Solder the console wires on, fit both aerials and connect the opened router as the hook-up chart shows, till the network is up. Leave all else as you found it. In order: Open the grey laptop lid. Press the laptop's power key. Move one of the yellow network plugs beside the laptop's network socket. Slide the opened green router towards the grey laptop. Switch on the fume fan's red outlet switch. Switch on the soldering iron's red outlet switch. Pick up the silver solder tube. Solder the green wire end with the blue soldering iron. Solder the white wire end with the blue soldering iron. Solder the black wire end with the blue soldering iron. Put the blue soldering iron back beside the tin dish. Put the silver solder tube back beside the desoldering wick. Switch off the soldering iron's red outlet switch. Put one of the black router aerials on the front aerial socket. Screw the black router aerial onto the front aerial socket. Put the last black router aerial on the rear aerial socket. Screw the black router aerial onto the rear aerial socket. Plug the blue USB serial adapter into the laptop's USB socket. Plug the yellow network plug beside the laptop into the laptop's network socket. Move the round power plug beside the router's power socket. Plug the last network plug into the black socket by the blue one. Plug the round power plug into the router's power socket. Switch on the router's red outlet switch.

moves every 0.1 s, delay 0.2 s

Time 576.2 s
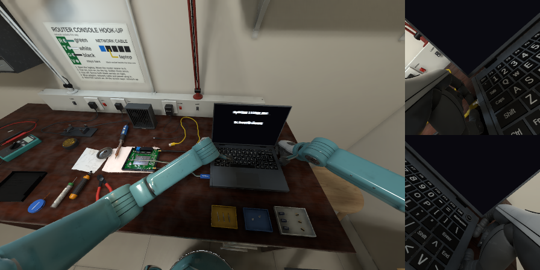C547 R584631332500600500507500600010t517526607i517568608m506535576e620570246 L502631338498600507503507400000t516465606i519442608m505459564e442598272 E503547

R498500500500499500500 L507498496500493499500
L507498496500491499500
L508499496500492499500
L508500497500495499500
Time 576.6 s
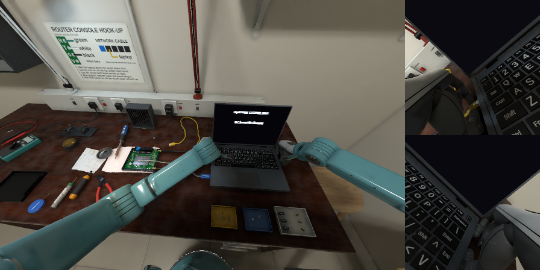C547 R584631332500600500508500600010t516526607i517568608m506535576e620570246 L502631338499600507509507401000t516465606i519442608m505459564e445598271 E503547

L509500498
L509500500500503499500
L509499501500505499500
L509498500500505500500
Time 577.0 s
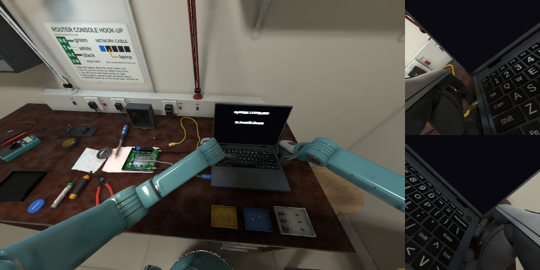C547 R585631333500600500508500600010t516527607i517568608m506535576e620570246 L503631338499600507516507401000t515465606i519442609m505459564e446598271 E503547

L509498500501504500500
L510497498501501499500e504496504
L510497497500497499500e506495505
L509498497e506494506
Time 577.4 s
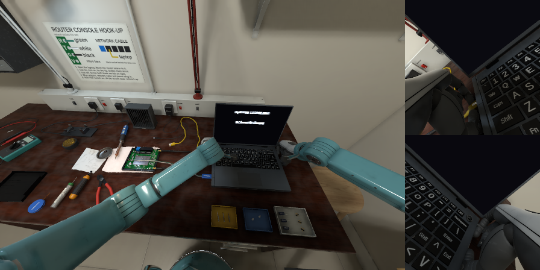C547 R585631333500600500508500600010t516527607i517568608m506535576e621570246 L504631338499600507511507401000t515465606i519442609m505459564e446598271 E503547

Le503495505
L507499498
hold
hold
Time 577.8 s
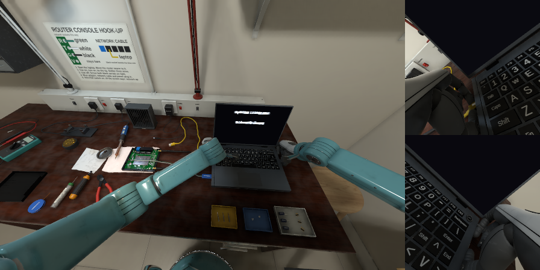C547 R585631333500600500509500600010t516527607i517568608m506535576e620570246 L505631338500600507515507401000t515465606i519442609m505459564e446596273 E503547

hold
hold
hold
hold
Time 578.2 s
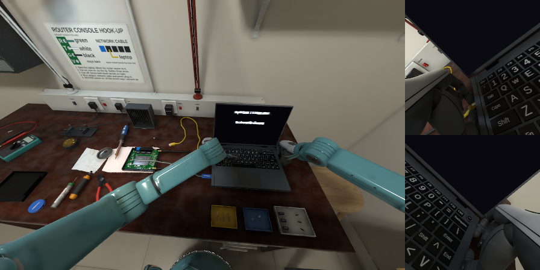C547 R585631333500600500509500600010t516527607i517568608m506535576e620570246 L505631338500600507515507401000t515465606i519442609m505459564e446596273 E503547

hold
hold
hold
hold
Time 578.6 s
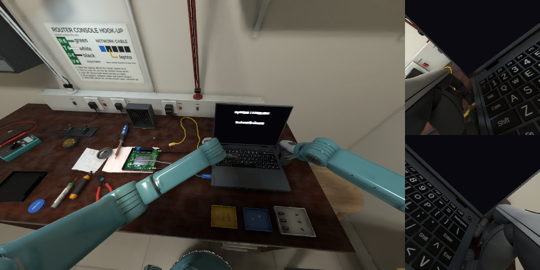C547 R585631333500600500509500600010t516527607i517568608m506535576e620570246 L505631338500600507515507401000t515465606i519442609m505459564e446596273 E503547

hold
hold
hold
hold
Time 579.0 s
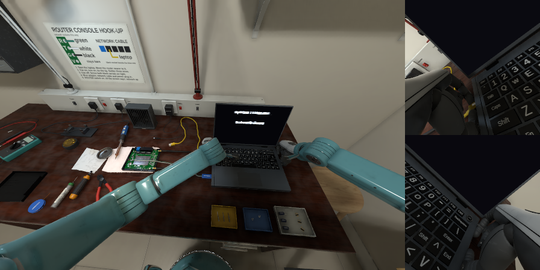C547 R585631333500600500509500600010t516527607i517568608m506535576e620570246 L505631338500600507515507401000t515465606i519442609m505459564e446596273 E503547

hold
hold
hold
hold
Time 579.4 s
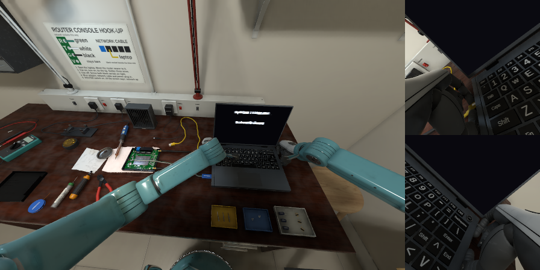C547 R585631333500600500509500600010t516527607i517568608m506535576e620570246 L505631338500600507515507401000t515465606i519442609m505459564e446596273 E503547

hold
hold
hold
hold
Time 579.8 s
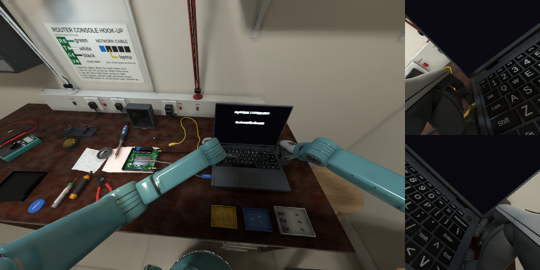C547 R585631333500600500509500600010t516527607i517568608m506535576e620570246 L505631338500600507515507401000t515465606i519442609m505459564e446596273 E503547

hold
hold
hold
hold
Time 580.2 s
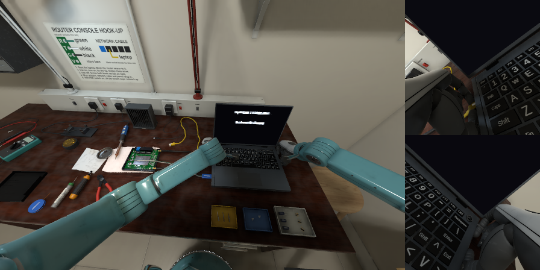C547 R585631333500600500509500600010t516527607i517568608m506535576e620570246 L505631338500600507515507401000t515465606i519442609m505459564e446596273 E503547

hold
hold
hold
hold
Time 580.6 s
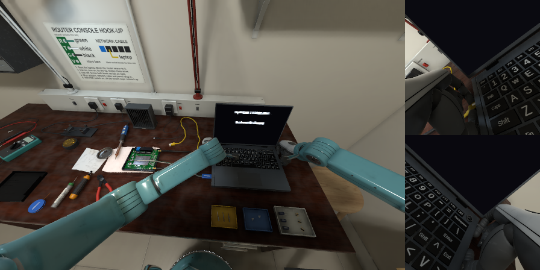C547 R585631333500600500509500600010t516527607i517568608m506535576e620570246 L505631338500600507515507401000t515465606i519442609m505459564e446596273 E503547

hold
hold
hold
hold
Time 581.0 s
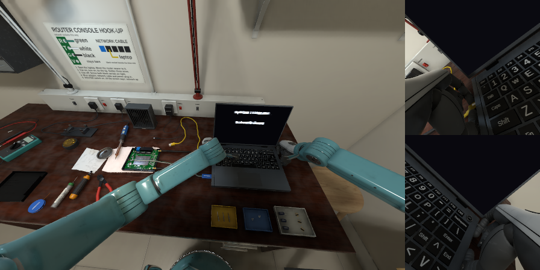C547 R585631333500600500509500600010t516527607i517568608m506535576e620570246 L505631338500600507515507401000t515465606i519442609m505459564e446596273 E503547

hold
hold
hold
hold
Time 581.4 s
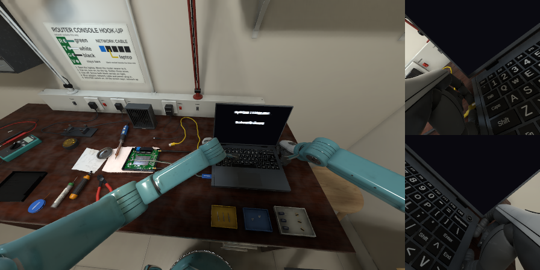C547 R585631333500600500509500600010t516527607i517568608m506535576e620570246 L505631338500600507515507401000t515465606i519442609m505459564e446596273 E503547

L504499498
L501499498
L499499498
L497499499500500500500
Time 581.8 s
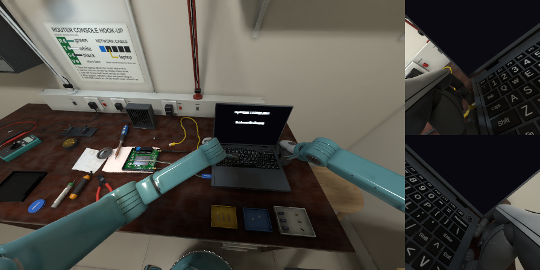C547 R585631333499600500508500600010t516527607i517568608m506535576e620570246 L505631338500600507514507401000t515465606i519442609m505459564e445596273 E503547

L495500500
L495500501
L496500500
hold
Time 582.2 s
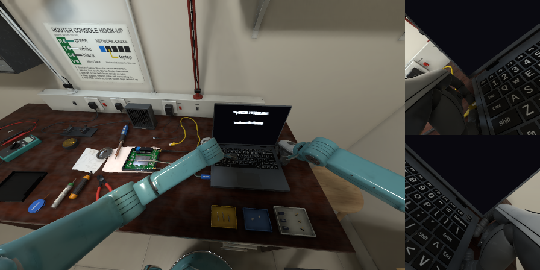C547 R584631333499600500507500600010t516527607i517568608m506535576e620570246 L503631338500600507514507401000t515465606i519442609m505459564e443597273 E503547

hold
hold
hold
hold
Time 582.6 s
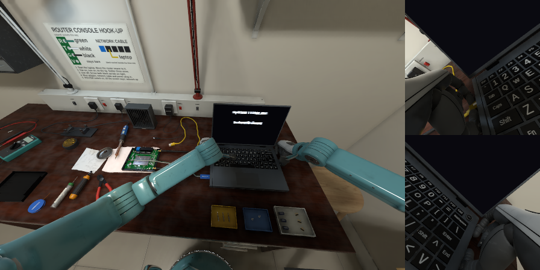C547 R584631333500600500507500600010t517527607i517568608m506535576e620570247 L502631338500600507514507401000t516465606i519442609m505459564e443597273 E503547

hold
hold
hold
hold
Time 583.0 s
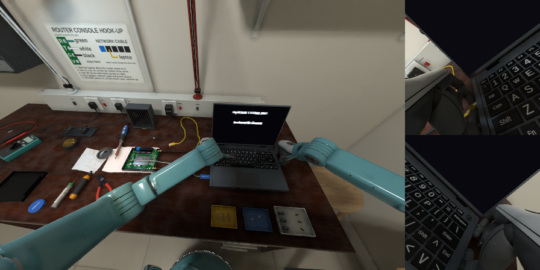C547 R584631333500600500507500600010t517527607i517568608m506535576e620570247 L502631338500600507514507401000t516465606i519442609m505459564e443597273 E503547

hold
hold
hold
hold
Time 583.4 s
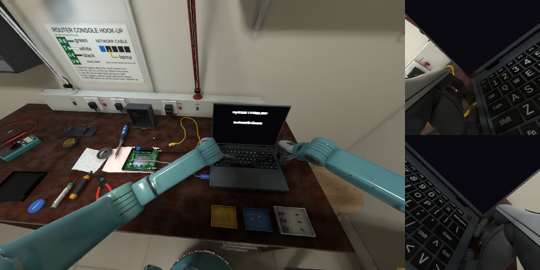C547 R584631333500600500507500600010t517527607i517568608m506535576e620570247 L502631338500600507514507401000t516465606i519442609m505459564e443597273 E503547

Lt502491496i501509495
Lt499500500i500501500
Lt500501500i500499500
Lt500502500i500498500
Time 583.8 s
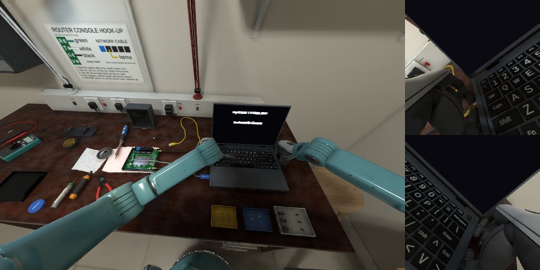C547 R584631333500600500507500600010t517527607i517568608m506535576e620570247 L502631338500600507514507401000t516465606i520442609m505459564e443597273 E503547

Lt500503501i500497500
Lt500504501i500497500
Lt500508501i499491499m500499504
Lt501505500i498493499m501498507
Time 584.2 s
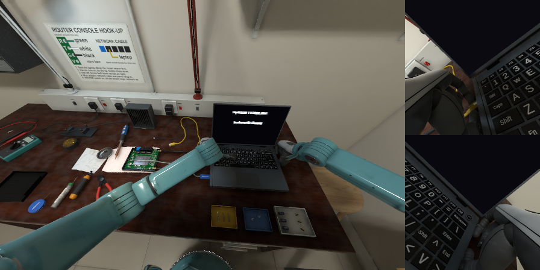C547 R584631333500600500507500600010t517527607i517568608m506535576e620570247 L502631338500600507514507401004t516468607i519439609m505459564e443597273 E503547

Lt501503499m501498507
Lm501499505
R503498500 L500495500t501500499m500499504
R510495500 L500487500
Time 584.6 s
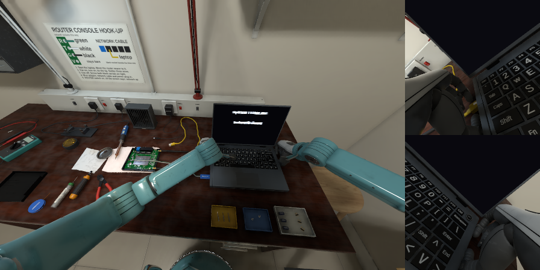C547 R584631333500600500507500600010t517527607i517568608m506535576e620570247 L502631338500600507514507401014t516474607i518432608m506458571e443597273 E503547

R516492501 L500478500
R517489501 L499471499500502500500
R513482501 L496470496499506500500
R507473500 L491473490499511501500e482495508
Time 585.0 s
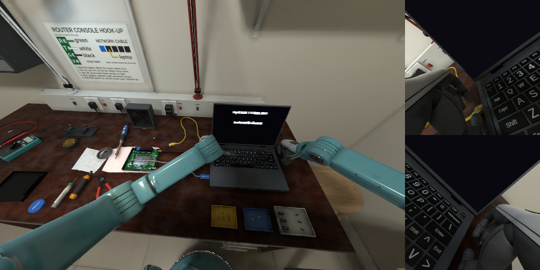C547 R588629333500600500506500600010t517527607i517568608m506535576e622567245 L502625337500600507514507401014t517474606i517432608m506457574e443595274 E503547

R499465496500499500500 L486477484498517501500
R491460490500497500500 L481482479497524501500
R482465480499495500500 L479486476497528501500
R473476470499494500500 L478488475497528501500
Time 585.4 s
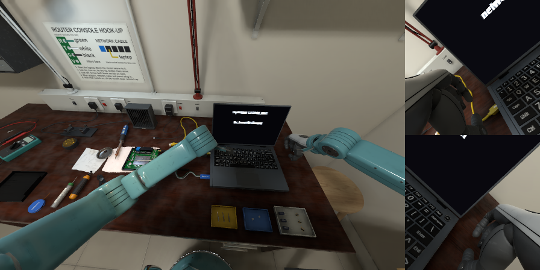C547 R590616332500600500505500600010t517527607i517568608m506535576e625561243 L498613332500600505494505400014t517474606i517432608m506457574e432594276 E503547

R470487466500493500500 L481489478497525501500
R471492467500492500500 L486492482497519501500
R475494472499493500500e504492493 L491495489498512500500
R482496480499495500500
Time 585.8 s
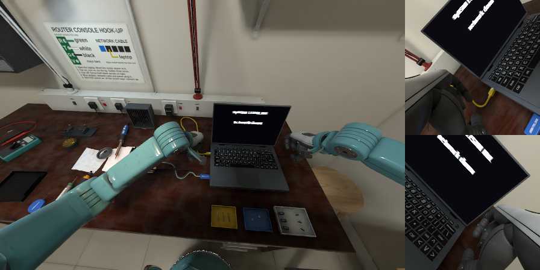C547 R579607319501600501496499600010t517527607i517568608m506535576e628557238 L489608323500600502458502409014t517474606i517432608m506457574e418593274 E503547

R489497488 L499500499499501500500
hold
R499500499
hold
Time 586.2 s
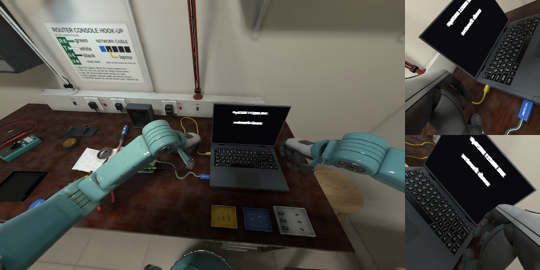C547 R572605312501600500490500600010t517527607i517568608m506535576e629556238 L488608320500600500451500413014t517474606i517432608m506457574e416593274 E503547

hold
hold
hold
hold
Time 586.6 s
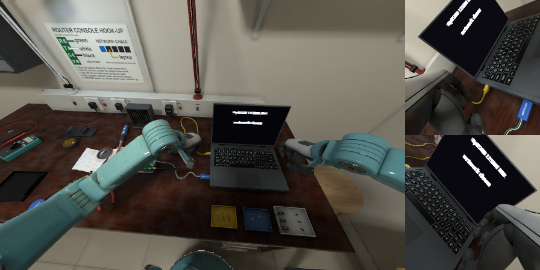C547 R572605312501600500490500600010t517527607i517568608m506535576e629556237 L488608320500600500452500413014t517474606i517432608m506457574e416592273 E503547

hold
hold
hold
hold
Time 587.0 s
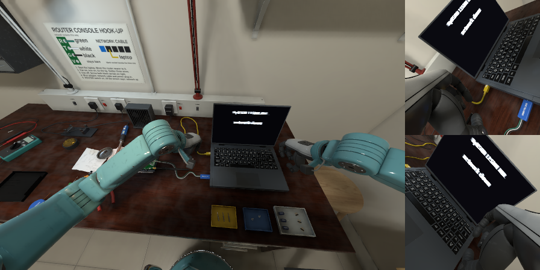C547 R572605312501600500490500600010t517527607i517568608m506535576e629556237 L488608320500600500452500413014t517474606i517432608m506457574e416592273 E503547

hold
hold
hold
hold
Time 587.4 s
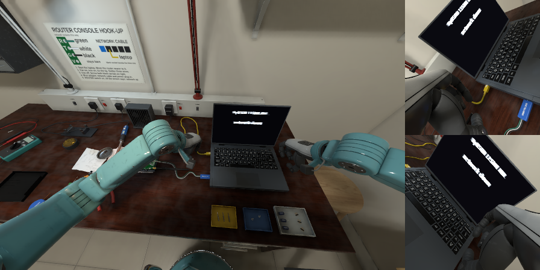C547 R572605312501600500490500600010t517527607i517568608m506535576e629556237 L488608320500600500452500413014t517474606i517432608m506457574e416592273 E503547

hold
hold
hold
hold
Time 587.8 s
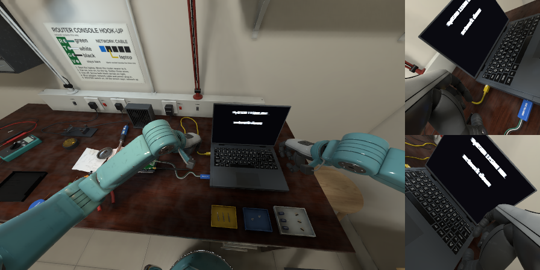C547 R572605312501600500490500600010t517527607i517568608m506535576e629556237 L488608320500600500452500413014t517474606i517432608m506457574e416592273 E503547

hold
hold
hold
hold
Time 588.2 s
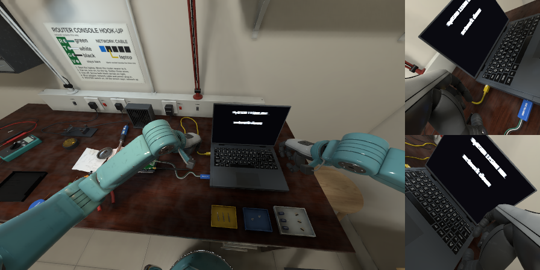C547 R572605312501600500490500600010t517527607i517568608m506535576e629556237 L488608320500600500452500413014t517474606i517432608m506457574e416592273 E503547

hold
hold
hold
hold
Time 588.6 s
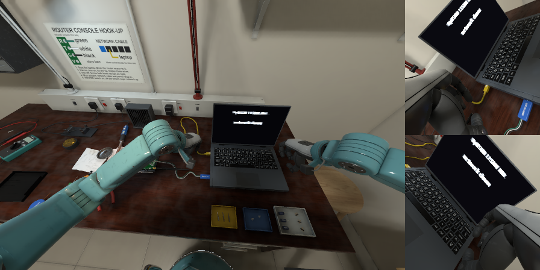C547 R572605312501600500490500600010t517527607i517568608m506535576e629556237 L488608320500600500452500413014t517474606i517432608m506457574e416592273 E503547

hold
hold
hold
hold
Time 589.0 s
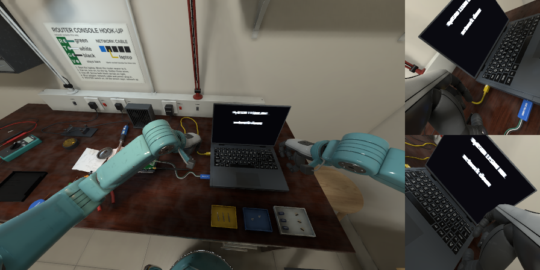C547 R572605312501600500490500600010t517527607i517568608m506535576e629556237 L488608320500600500452500413014t517474606i517432608m506457574e416592273 E503547

hold
hold
hold
hold
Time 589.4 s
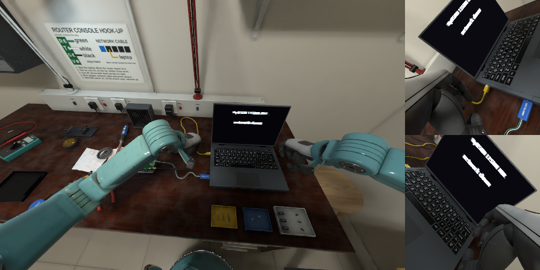C547 R572605312501600500490500600010t517527607i517568608m506535576e629556237 L488608320500600500452500413014t517474606i517432608m506457574e416592273 E503547

hold
R500499500 L500499500
R500494500e499500497 L500493500e503497498
R500485500e497499495 L500484500e507491493
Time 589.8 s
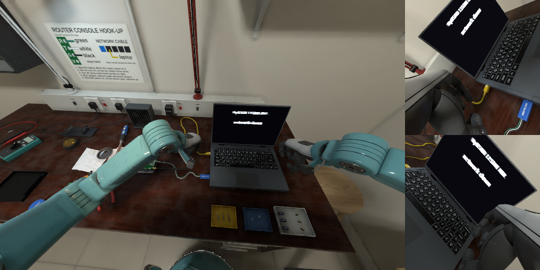C547 R572605312501600500490500600010t517527607i517568608m506535576e629556238 L488608320500600500452500413014t517474606i517432608m506457574e416592274 E503547

R500478499e495496494 L500478499e509485490
R500477499500500500500e494494494 L500478499e508483489
R500482500e493496495 L500482500e508484490
R500490501e493502496 L500490501e507491491
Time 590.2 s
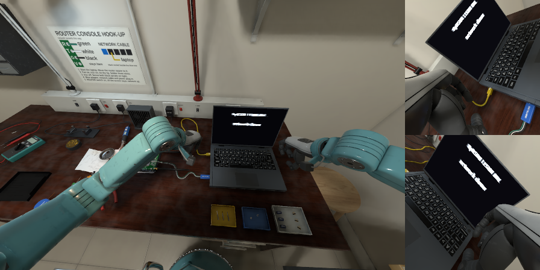C547 R574602316500600500491500600010t517527607i517568608m506535576e628558240 L490604325500600500451500413014t517474606i517432608m506457574e421591275 E503547

Re495507498 Le506499494
hold
hold
hold
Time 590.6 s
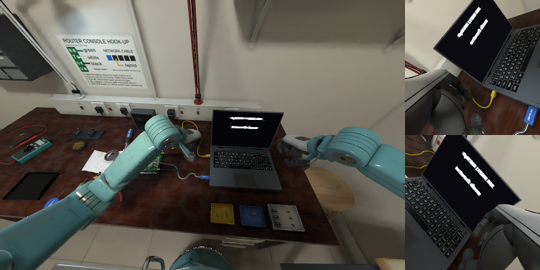C547 R576608321500600500491500600010t517527607i517568608m506535576e627569243 L491611330500600500451500413014t517474606i517432608m506457574e424599277 E503547

hold
hold
hold
R500500500 Lt501503505i499496506m500500505
